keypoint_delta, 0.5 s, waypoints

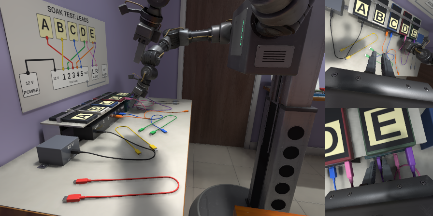R -170 282 1000, -50 86 8, 17 0 99, 18. L -84 18 660, -34 87 34, 16 -31 94, 14. Base. Camera 321, 0 29 96, 100 -2 0

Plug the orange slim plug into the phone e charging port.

R512479497499501499503501508 L501500500
